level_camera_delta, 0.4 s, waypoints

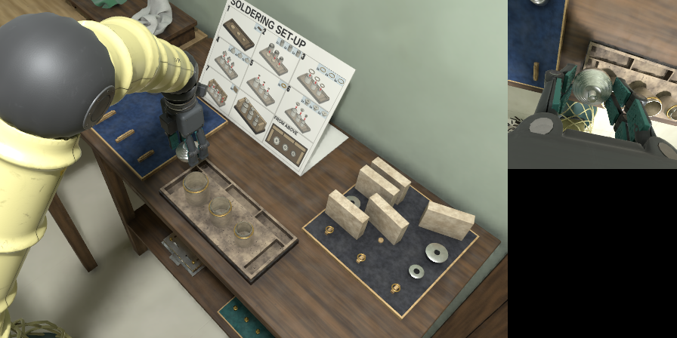R -148 847 710, 0 100 1, 69 1 -73, 58. Camera 977, 0 79 61, 100 0 0

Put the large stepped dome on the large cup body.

R515508446499500500495
